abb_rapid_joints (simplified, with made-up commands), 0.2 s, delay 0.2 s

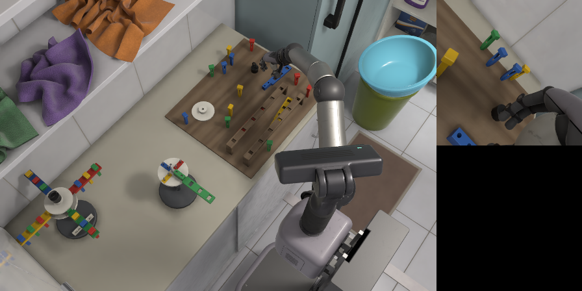R joints 133 43 -15 63 16 -31 -52, 549 -509 888, -1 0 -100, 99 -11 -1, 28, tips 13 19 105, 20 60 105, 5 59 105, -8 34 56. Torso joints 701. Base. Camera -24 414 2282, 33 -34 -88, -77 -64 -4
MoveAbsJ [132.9,42.5,-15.2,62.7,15.9,-30.6,-52.1], v10, fine, tool0;
g_MoveTo 27.7;
Set_thumb [12.7,19.1,104.7];
Set_index [19.7,59.6,105.3];
Set_middle [5.4,59.3,105.5];
Set_ring [-8.3,33.7,55.5];
Set_torso [700.7];
Set_base [0.0,0.0,0.0];

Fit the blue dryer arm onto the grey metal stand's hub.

MoveAbsJ [124.7,46.5,-8.4,61.1,16.6,-25.7,-56.0], v200, fine, tool0;
Set_thumb [12.9,19.1,104.7];
Set_middle [5.5,59.2,105.5];
Set_ring [-8.3,33.7,55.6];
Set_base [0.0,-0.3,0.0];
